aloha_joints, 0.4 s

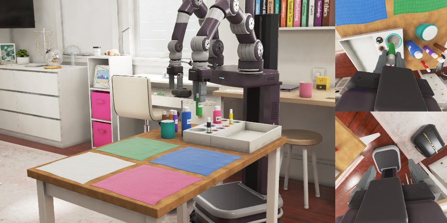R joints -16 10 28 121 0 21 16, 332 -110 160, 0 0 -100, 0 -100 0, 94. L joints 29 36 12 85 0 45 -19, 462 415 188, 2 1 -100, 18 -98 0, 26. Torso joints 664. Base. Camera 1255 1928 465, -39 -90 -19, -92 40 -2
[0.514, 0.632, 0.216, 1.486, 0.006, 0.788, -0.338, 0.28, -0.281, 0.180, 0.495, 2.108, -0.001, 0.359, 0.282, 1.00, 0.664, 0.000, 0.000, 0.000]

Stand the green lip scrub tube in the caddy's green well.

[0.562, 0.359, 0.298, 1.790, 0.008, 0.683, -0.389, 0.26, -0.281, 0.181, 0.495, 2.108, 0.000, 0.359, 0.281, 1.00, 0.664, 0.000, 0.000, 0.000]
